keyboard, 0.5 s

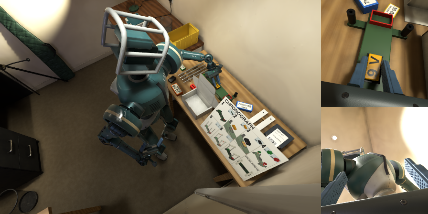R -161 896 248, 46 -82 34, 74 57 36, 110. L 306 1008 714, 32 71 -62, -89 1 -45, 27. Base. Camera 1896, -12 87 47, 99 13 0

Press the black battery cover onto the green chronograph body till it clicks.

L> z15
